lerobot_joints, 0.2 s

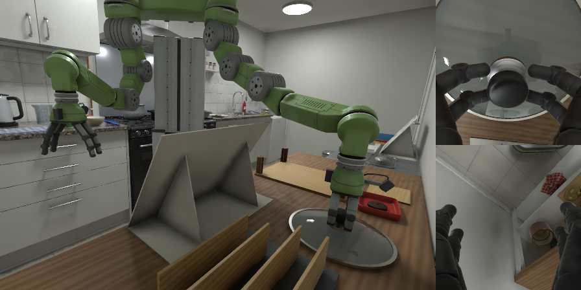R joints 10 -36 65 86 115 154 15, 384 -251 1000, 0 0 -100, 0 100 0, 126, tips 18 -74 147, 18 74 147, -18 74 147, -18 -74 147. L joints 36 43 11 26 151 96 -95, 541 531 886, 0 0 -100, 86 -51 0, 41, tips 18 29 130, 18 -28 129, -18 -28 129, -18 28 130. Torso joints 834. Base. Camera 1051 210 1192, -98 0 -22, -1 100 4
{"right_j1.pos": 10.2, "right_j2.pos": -35.9, "right_j3.pos": 65.3, "right_j4.pos": 85.6, "right_j5.pos": 115.0, "right_j6.pos": 153.8, "right_j7.pos": 14.7, "right_grip.pos": 100, "right_thumb_x.pos": 18.4, "right_thumb_y.pos": -73.8, "right_thumb_z.pos": 146.7, "right_index_x.pos": 18.4, "right_index_y.pos": 73.7, "right_index_z.pos": 146.7, "right_middle_x.pos": -18.4, "right_middle_y.pos": 73.7, "right_middle_z.pos": 146.7, "right_ring_x.pos": -18.4, "right_ring_y.pos": -73.6, "right_ring_z.pos": 146.7, "left_j1.pos": 35.9, "left_j2.pos": 42.7, "left_j3.pos": 11.2, "left_j4.pos": 26.3, "left_j5.pos": 151.1, "left_j6.pos": 95.8, "left_j7.pos": -95.5, "left_grip.pos": 33, "left_thumb_x.pos": 17.9, "left_thumb_y.pos": 29.1, "left_thumb_z.pos": 130.1, "left_index_x.pos": 18.4, "left_index_y.pos": -28.1, "left_index_z.pos": 129.3, "left_middle_x.pos": -18.4, "left_middle_y.pos": -27.8, "left_middle_z.pos": 129.2, "left_ring_x.pos": -18.4, "left_ring_y.pos": 28.0, "left_ring_z.pos": 129.6, "t1.pos": 834.3, "forward.pos": 0.0, "left.pos": 0.0, "turn_left.pos": 0.0}

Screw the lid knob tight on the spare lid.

{"right_j1.pos": 10.4, "right_j2.pos": -36.3, "right_j3.pos": 65.3, "right_j4.pos": 86.0, "right_j5.pos": 115.1, "right_j6.pos": 153.8, "right_j7.pos": 14.7, "right_grip.pos": 100, "right_thumb_x.pos": 18.4, "right_thumb_y.pos": -73.8, "right_thumb_z.pos": 146.7, "right_index_x.pos": 18.4, "right_index_y.pos": 73.6, "right_index_z.pos": 146.7, "right_middle_x.pos": -18.4, "right_middle_y.pos": 73.6, "right_middle_z.pos": 146.7, "right_ring_x.pos": -18.4, "right_ring_y.pos": -73.6, "right_ring_z.pos": 146.7, "left_j1.pos": 36.0, "left_j2.pos": 41.9, "left_j3.pos": 12.1, "left_j4.pos": 26.9, "left_j5.pos": 150.8, "left_j6.pos": 96.4, "left_j7.pos": -95.9, "left_grip.pos": 39, "left_thumb_x.pos": 17.9, "left_thumb_y.pos": 32.4, "left_thumb_z.pos": 131.6, "left_index_x.pos": 18.4, "left_index_y.pos": -32.0, "left_index_z.pos": 130.8, "left_middle_x.pos": -18.4, "left_middle_y.pos": -31.7, "left_middle_z.pos": 130.7, "left_ring_x.pos": -18.4, "left_ring_y.pos": 31.8, "left_ring_z.pos": 130.5, "t1.pos": 834.6, "forward.pos": 0.1, "left.pos": 0.1, "turn_left.pos": 0.0}
